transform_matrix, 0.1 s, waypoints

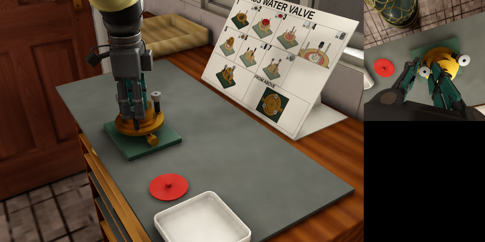R 650 -37 1002, 0 0 -100, 79 61 0, 30. Camera 197 -589 1405, 63 57 -53, 65 -76 -5
matrix: -0.609 0.793 0.002 0.650 0.793 0.609 0.004 -0.037 0.002 0.003 -1.000 1.002; gripper: 0.030

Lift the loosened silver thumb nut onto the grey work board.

matrix: 0.025 1.000 0.003 0.650 1.000 -0.025 0.003 -0.036 0.004 0.003 -1.000 1.003
